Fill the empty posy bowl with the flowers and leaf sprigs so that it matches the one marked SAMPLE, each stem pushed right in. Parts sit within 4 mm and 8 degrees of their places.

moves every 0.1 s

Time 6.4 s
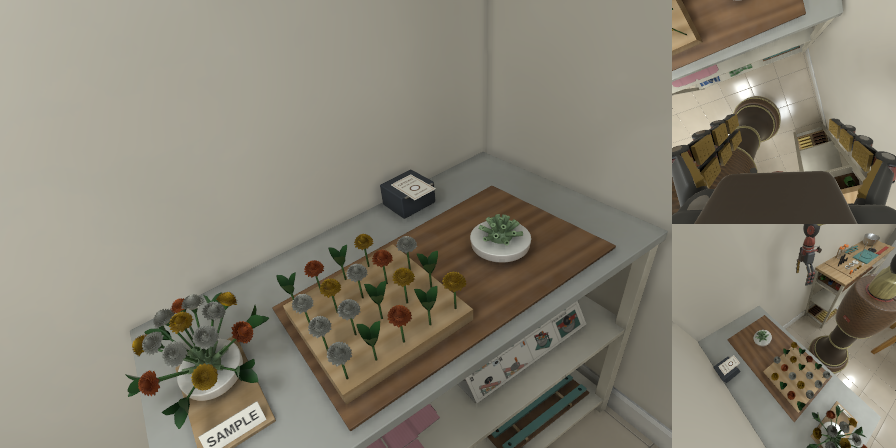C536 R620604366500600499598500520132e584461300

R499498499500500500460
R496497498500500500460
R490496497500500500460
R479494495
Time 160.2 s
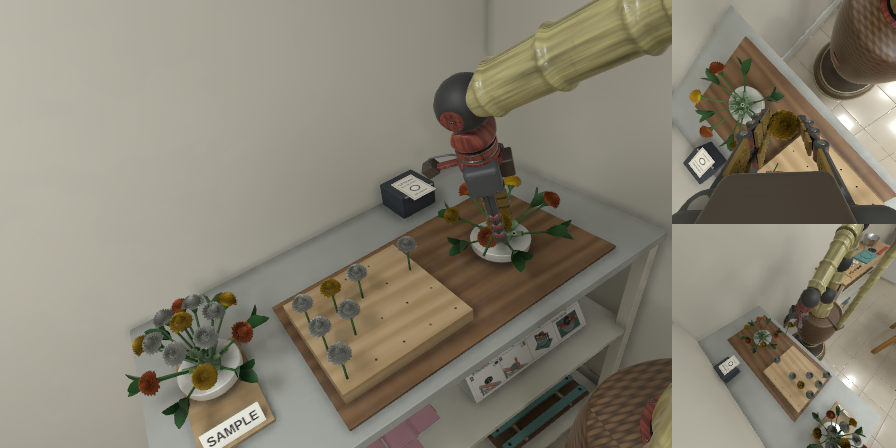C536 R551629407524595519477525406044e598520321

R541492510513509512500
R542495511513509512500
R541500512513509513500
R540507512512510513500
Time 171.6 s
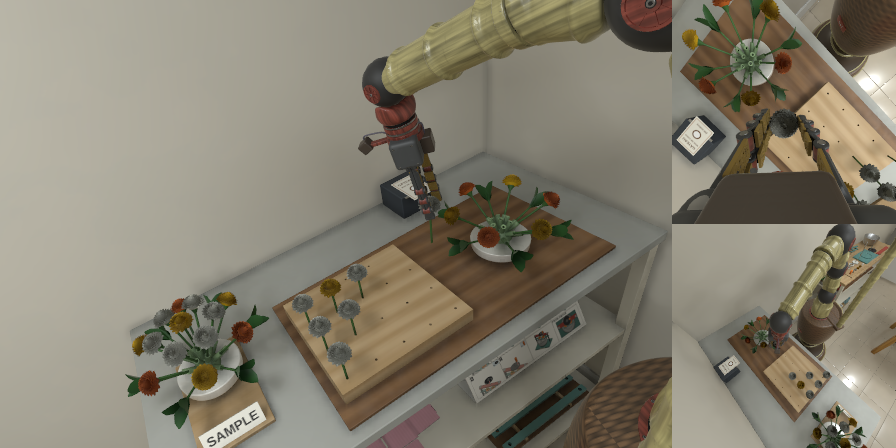C536 R522632434520598503477508403043e572529354

R553482487514492498500
R554485487514492497500
R554487488514492497500
R553491490514493497500
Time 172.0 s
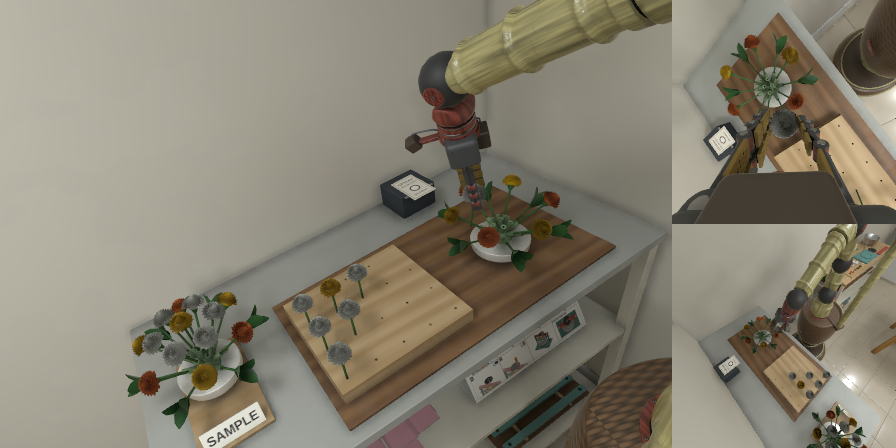C536 R547626428521594528490530405043e589522333

R550497493513493497500
R543506499510495497500
R534514506508496498500
R522523511
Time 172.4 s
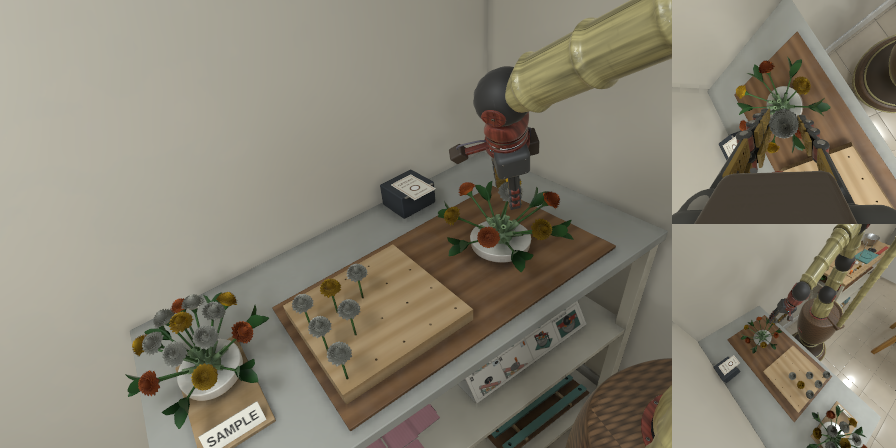C536 R563629428521589541498543410043e599521320

R513526513502499499500
R507522511501500499500
R503514507
R502505503
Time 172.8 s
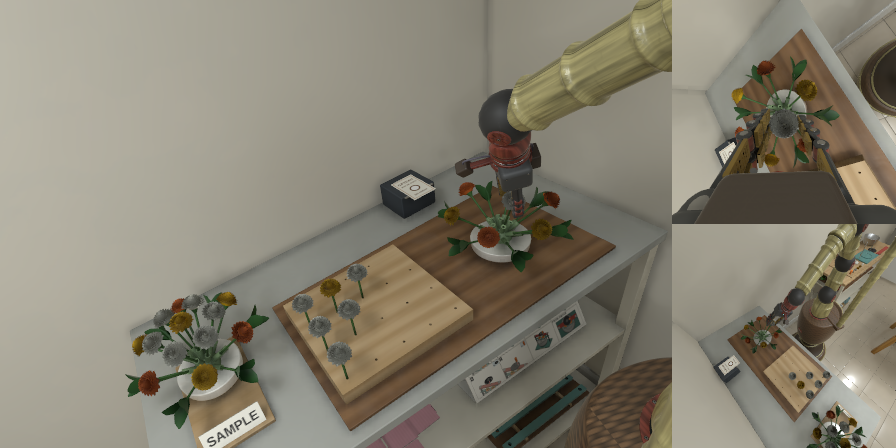C536 R565638432522588542498544410043e597523325

hold
hold
R501499499
hold
hold
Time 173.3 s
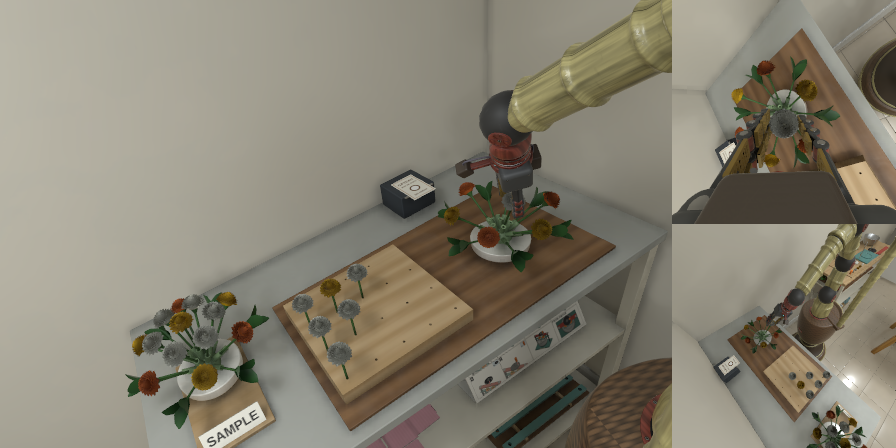C536 R565638432522588542498544410043e596523325

hold
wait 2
R501501501
R502503502
R502506503
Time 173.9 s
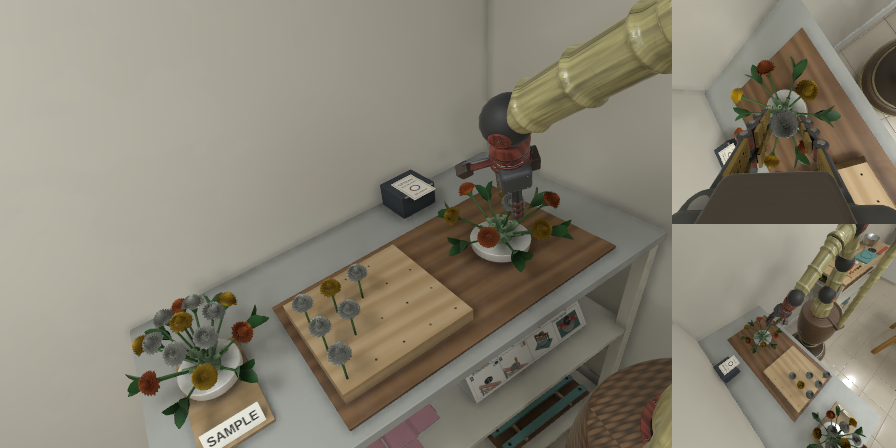C536 R565639433522588542498544410043e596523326

R501506503
R501505503
R501504503
hold
